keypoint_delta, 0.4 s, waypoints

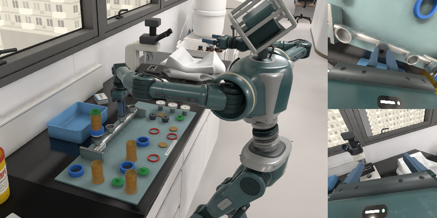R 277 466 1843, -81 0 58, 58 -1 81, 110. L -180 705 1357, 0 100 1, -22 1 -98, 22. Base. Camera 1662, 1 45 89, 100 -3 0

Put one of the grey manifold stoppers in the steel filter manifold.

R496501501501501500501500500 L499517500503500498503500498 B500500500
